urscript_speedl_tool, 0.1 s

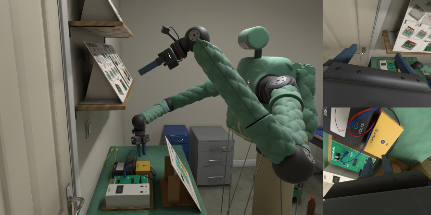R -121 638 1493, 8 99 -8, 69 1 72, 27. L -56 71 938, -85 50 15, 15 -4 99, 110. Base. Camera 793, 0 22 98, 100 0 0

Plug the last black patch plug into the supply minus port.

speedl(in_tool([0.100, 0.111, -0.004, 0.00, 0.63, -0.83]), a=5) # right
rq_move(193) # right
speedl(in_tool([0.000, 0.000, 0.000, 0.00, 0.00, 0.00]), a=5) # left
rq_move(0) # left
set_base([0.000, 0.000, 0.00])
